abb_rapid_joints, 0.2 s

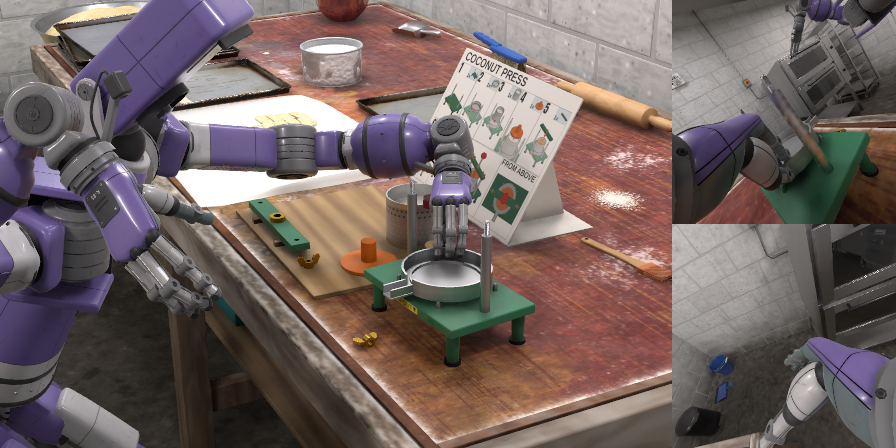R joints 113 127 -30 123 103 -87 113, 303 -458 1177, 72 32 -61, 12 -93 -34, 96, tips 15 -12 123, 21 106 124, 4 106 125, -13 107 122. L joints 101 37 -54 58 125 -85 -77, 595 141 900, -4 -45 -89, 4 89 -45, 0, tips 16 -37 124, 22 -52 126, 4 -52 125, -12 -57 122. Torso joints 315. Base. Camera 482 -1534 1678, -3 92 -40, 100 3 -3
T_ROB_R: MoveAbsJ [113.1,126.7,-30.0,123.5,103.0,-87.4,112.7], vmax, fine, tool0;
T_ROB_R: g_MoveTo 96.0;
T_ROB_R: Set_thumb [14.9,-12.0,123.1];
T_ROB_R: Set_index [21.1,105.6,124.2];
T_ROB_R: Set_middle [3.9,106.3,125.3];
T_ROB_R: Set_ring [-12.6,106.7,121.6];
T_ROB_L: MoveAbsJ [101.5,36.9,-53.5,58.1,125.2,-84.9,-76.6], vmax, fine, tool0;
T_ROB_L: g_MoveTo 0.0;
T_ROB_L: Set_thumb [15.8,-37.1,124.1];
T_ROB_L: Set_index [22.2,-52.0,125.8];
T_ROB_L: Set_middle [4.3,-51.9,125.2];
T_ROB_L: Set_ring [-12.3,-56.6,122.2];
Set_torso [314.9];
Set_base [0.0,0.0,0.0];

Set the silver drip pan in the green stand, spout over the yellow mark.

T_ROB_R: MoveAbsJ [113.1,126.7,-29.9,123.4,103.1,-87.5,112.7], vmax, fine, tool0;
T_ROB_L: MoveAbsJ [101.4,37.2,-55.2,57.8,126.6,-84.0,-78.0], vmax, fine, tool0;
T_ROB_L: g_MoveTo 0.2;
T_ROB_L: Set_thumb [17.8,-55.1,117.1];
T_ROB_L: Set_index [19.9,-38.1,119.8];
T_ROB_L: Set_middle [4.5,-48.4,123.5];
T_ROB_L: Set_ring [-12.3,-51.6,120.2];
